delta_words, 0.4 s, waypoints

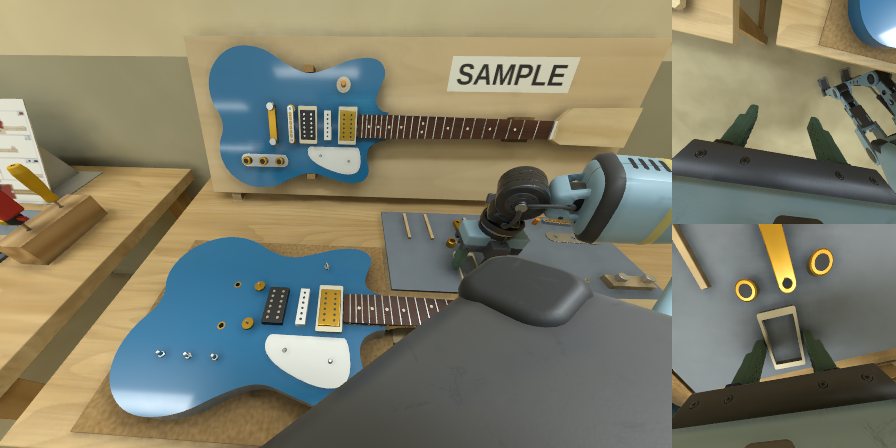R 313 438 302, 1 100 -1, 99 -1 -11, 53. L -464 271 -92, 0 100 -1, 100 0 -8, 70. Base. Head -32 45. Camera 1302, 0 71 71, 100 0 0

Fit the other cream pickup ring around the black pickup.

R up 4 close 17 L right 0 close 1 B500500500 E501500
